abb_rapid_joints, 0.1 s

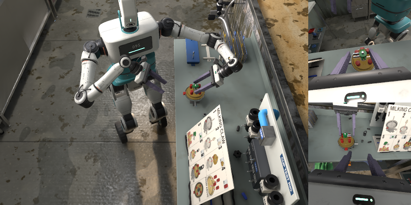R joints 72 29 -57 133 -120 80 40, 408 48 196, 45 62 -64, 81 -59 0, 60. L joints 68 54 -53 76 -57 106 -85, 442 246 131, -32 -68 -66, -91 42 0, 70. Torso joints 333. Base. Camera 1321 -347 1327, -58 21 -79, 40 91 -5
T_ROB_R: MoveAbsJ [71.6,28.9,-57.0,132.6,-120.0,80.3,40.0], vmax, fine, tool0;
T_ROB_R: g_MoveTo 60.2;
T_ROB_L: MoveAbsJ [67.8,53.8,-53.3,75.6,-56.9,106.2,-85.5], vmax, fine, tool0;
T_ROB_L: g_MoveTo 70.0;
Set_torso [332.6];
Set_base [0.0,0.0,0.0];

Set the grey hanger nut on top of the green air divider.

T_ROB_L: MoveAbsJ [68.4,53.6,-53.3,74.8,-56.9,106.9,-85.7], vmax, fine, tool0;
